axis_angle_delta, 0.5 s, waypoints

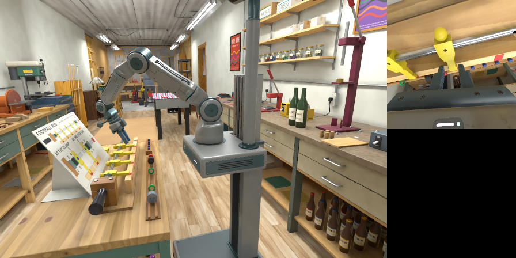R 463 -239 100, -42 5 -90, -22 -97 5, 30. Base. Camera 409 988 457, -25 -93 -25, -96 27 -3

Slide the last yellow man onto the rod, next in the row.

position: 3.3 -4.2 2.1; rotation: -0.02 -0.20 -0.98 47.6
base: 0.0 0.0 0.0
